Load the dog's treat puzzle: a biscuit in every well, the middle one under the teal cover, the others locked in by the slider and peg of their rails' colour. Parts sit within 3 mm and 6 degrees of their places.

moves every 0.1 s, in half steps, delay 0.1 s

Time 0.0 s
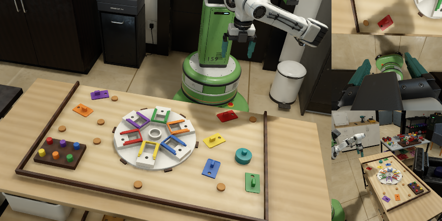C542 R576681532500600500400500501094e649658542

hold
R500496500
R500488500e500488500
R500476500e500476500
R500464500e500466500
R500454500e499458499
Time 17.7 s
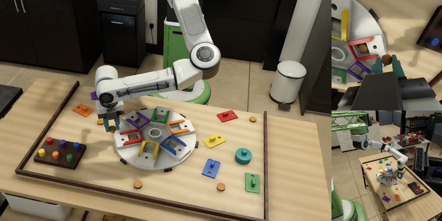C542 R457726473500600500404499471028e534648474

R624512514e614482550
R622514515e606480556
R608512514e589480554
R588512511e571480548
R562508507
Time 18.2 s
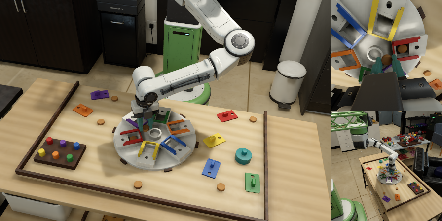C542 R488729477500600500404500471028e563644487

R537504504
R517502502
hold
hold
hold
R499508498
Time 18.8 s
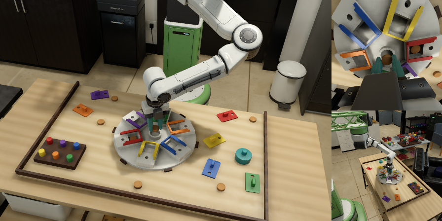C542 R495730478500600500404500471028e570641493

R499516498
R499522498
R500522500500500500510
R500516500500500500503
R500508500
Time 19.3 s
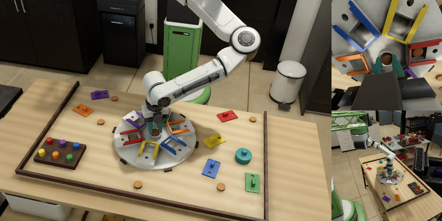C542 R495735477500600500404500471028e569644493

hold
hold
hold
hold
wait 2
R500488500
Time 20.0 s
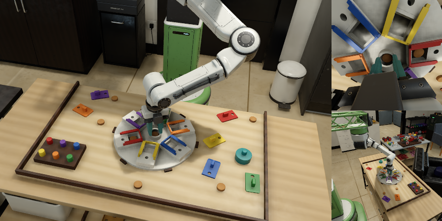C542 R495735477500600500404500471031e569645493

R502478503500500500516
R519470505500498500500
R543470512e539466523
R577480520500496500500e561458548
R604494527500494500500e574458574
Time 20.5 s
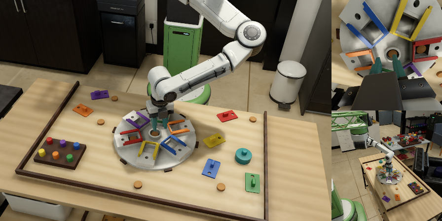C542 R501729479500600500405500470036e574640496

R616502530500492500500e577458590
R619504531500494500500e567458595
R619508531500494500500e559454594
R619508531500492500500
R619508531502492499500
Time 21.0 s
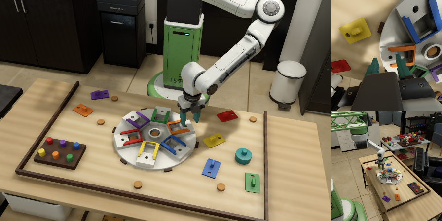C542 R532730487500600499407500464047e592629518

R617510532502494499500
R617510532500494500500e525486605
R619510531500494500500e519498610
R619510531500492500500e510510612
R618510529500492500500e502512596
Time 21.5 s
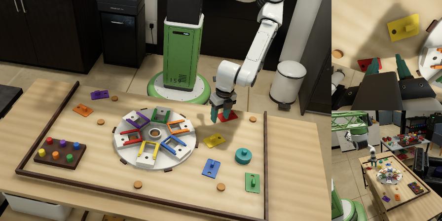C542 R564733495500600500409500459047e600622545

R617510532500494500500e495518591
R615510532500494500500e493514572
R602508529500494500500
R585506520499496498500
R560506514499498498500
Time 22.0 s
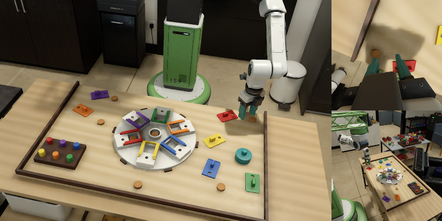C542 R593735503499600500412500453047e600625566

R536504510500498500500
R515500503
hold
R500500500
hold
R500502500
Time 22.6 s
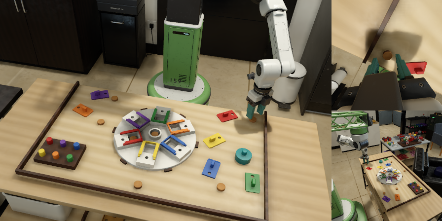C542 R600736504499600500412500452047e599626569

R498512497
R496522495
R498524497
R499520498500500500476e496520501
R500512500e496520501
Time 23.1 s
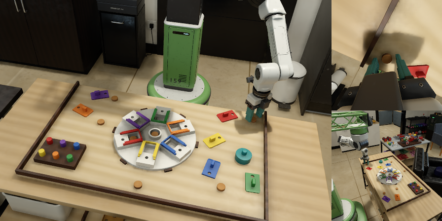C542 R599740504500600500412500452047e599629568

R500506500
hold
hold
hold
hold
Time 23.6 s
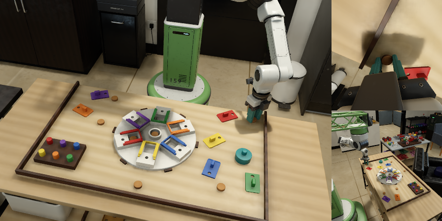C542 R599742504500600500412500452029e598632568

hold
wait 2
R500482500
R497462500500502500500
R482430497500506500500
R460412491500508500500
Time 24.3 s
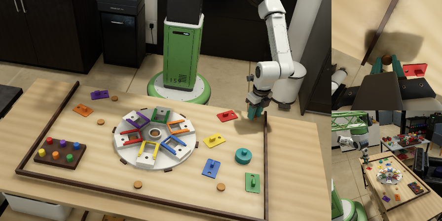C542 R599736503500600500412500453028e599629569

R425426483500508500500e510442487
R393458475500508500500
R377484470502508499500
R374498470501508502500
R373508468501508502500
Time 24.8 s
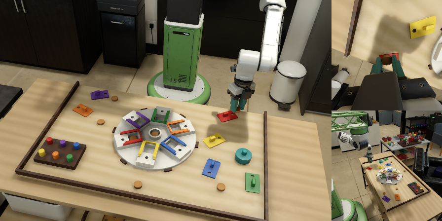C542 R574723498501600500409501460028e601619564

R374512470500508500500
R374514470500508500500e488546408
R374514470498508501500e478552402
R374516470500508500500e469562400
R377516470500506500500e459564400
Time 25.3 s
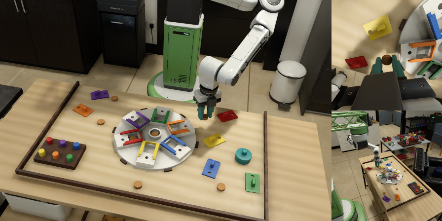C542 R541727490500600500406500466028e598631541

R390516475500506500500e456556410
R410514480498506501500e458546428
R438510486
R463504491500502500500
R483502495
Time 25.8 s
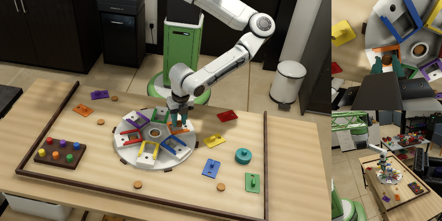C542 R517730484500600500404500471028e588644520

hold
hold
R500506500
R498516501
R498522501
R500522500500500500510
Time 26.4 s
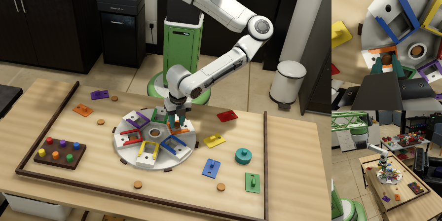C542 R516732484500600500404500471028e586646518

R500516500500500500503
R500508500
hold
hold
hold
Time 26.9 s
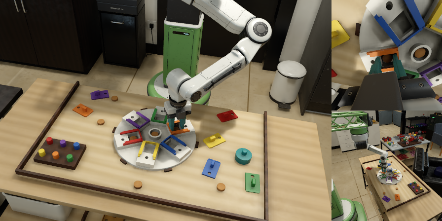C542 R516735484500600500404500471031e585648519

hold
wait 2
R500488500
R500478497500502500517
R511470481500506500500
R523468459501510502500
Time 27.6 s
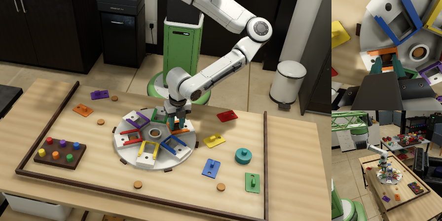C542 R516733483500600500404500471031e586647518

R543480425501518502500
R557498398500526500500e497466467
R563508386500528500500e489472460
R565510382498530501500
R566512384498530501500
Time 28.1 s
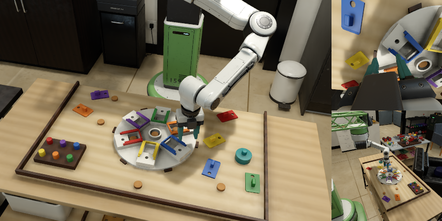C542 R527730463500600501401500489048e586639511

R566514384499530498500
R564516385499530498500
R563516386499528498500
R557514401498524501500e453512448
R545512418498522501500
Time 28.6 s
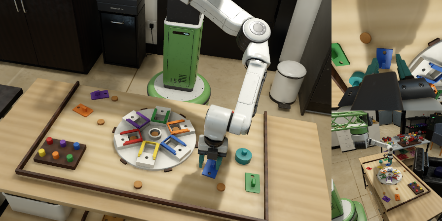C542 R545734432500600501401500516048e577641499

R534508443499516498500
R519506467499510498500
R509504485
hold
hold
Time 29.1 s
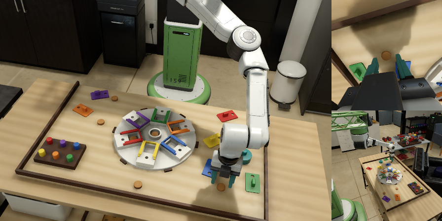C542 R553736418499600500404499528048e568643491

hold
R501510502
R503522500
R500526500
R497522500500500500476
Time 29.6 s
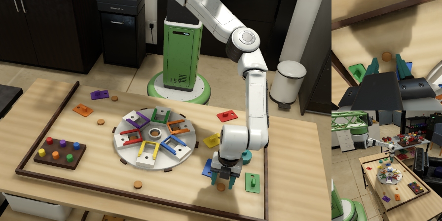C542 R553738418500600500404500528048e567644491

R500512500
R500506500
hold
hold
hold
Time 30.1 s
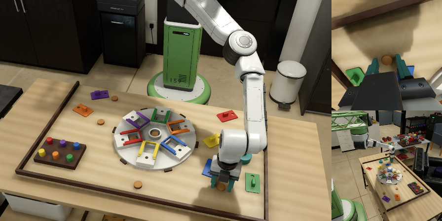C542 R553742418500600500404500528042e565646491

hold
hold
hold
R500498500500500500495
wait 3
R501486502500504500500
R498466504500508500500
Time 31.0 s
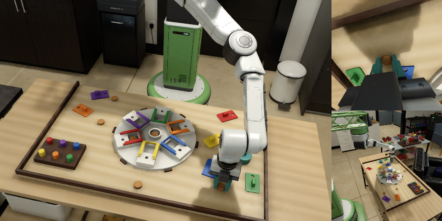C542 R553742418500600500404500528029e565646491

R489438512500512500500e534458511
R474420526500516500500e545442515
R454432552500520500500e548448525
R434456571500520500500e541470532
R424476581503520500500e528482526
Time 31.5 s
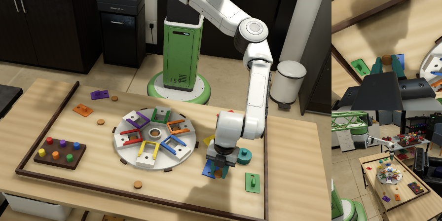C542 R547727423500600499408500540029e575636495

R421488584503520500500e519486518
R419498585501520502500e513492513
R419502585500520500500
R421504583500520500500
R422508582503520500500
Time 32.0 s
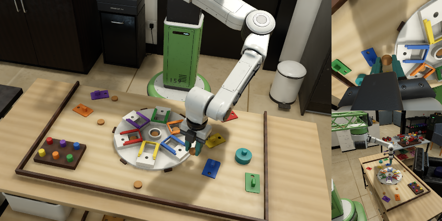C542 R527724445500600499417501556029e580632500

R434514571501518502500e486512488
R445522556500514500500
R468524533500510500500
R486524514
R497514502501502502500
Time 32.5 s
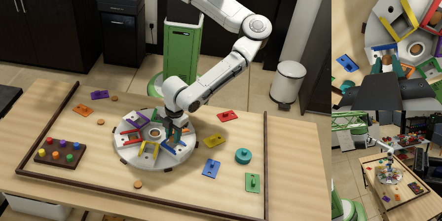C542 R511728462500600500426501568029e578636498

hold
hold
hold
R500508500
R501518502
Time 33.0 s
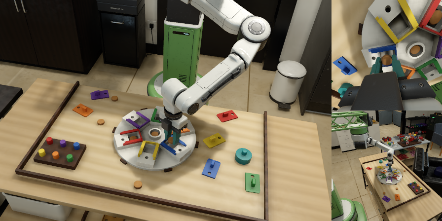C542 R511730462500600500427500568029e577637498

R501524502
R500522500499500498510
R499514498499500498503
R500508500
hold
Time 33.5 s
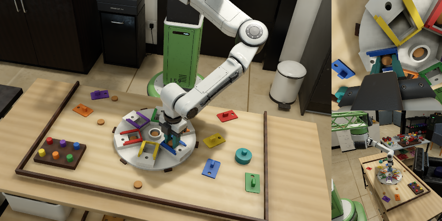C542 R511735462500600500427500568029e576640498

hold
hold
hold
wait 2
R500488500
R498478497500502500516
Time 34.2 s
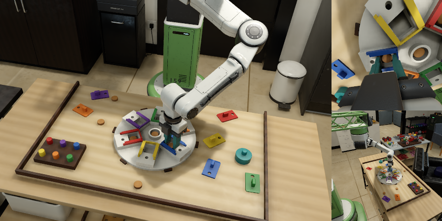C542 R511736462500600500427501568031e576641498

R486472483500504500500
R473474463500506500500
R455482436500510500500e453492448
R440490415500514500500e432498434
R431498407500516500500e417506431
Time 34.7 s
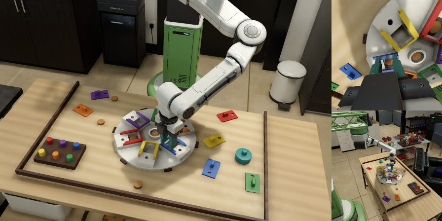C542 R505730455500600500430500572032e571638492

R430502405500516500500e413510439
R430504405500516500500e407512444
R431508407498516501500e405512451
R441514419498514501500e410514461
R453520435498512501500e422516473
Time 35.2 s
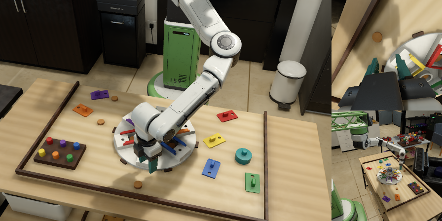C542 R487731429500600501442500581047e547640476

R473524463497508500500
R490524485497506500500
R501514494
R502506499
hold
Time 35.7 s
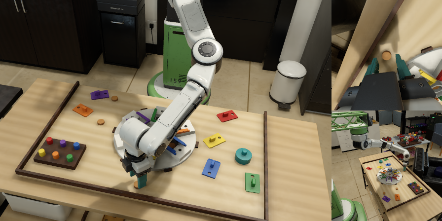C542 R480736420500600500448500585047e535644472

hold
R500512500
R500522500
R498526501
R498520501500500500476
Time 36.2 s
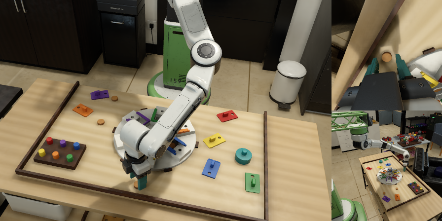C542 R480739420500600500447500585047e534645473

R500512500
R500506500
hold
hold
hold
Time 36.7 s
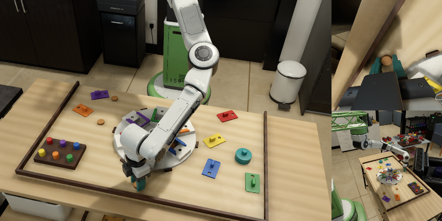C542 R480742420500600500447500585029e533648473

hold
R500484500500508500500
R500466503500518500500
R504438512500532500500
R507422528500542500500e547448495
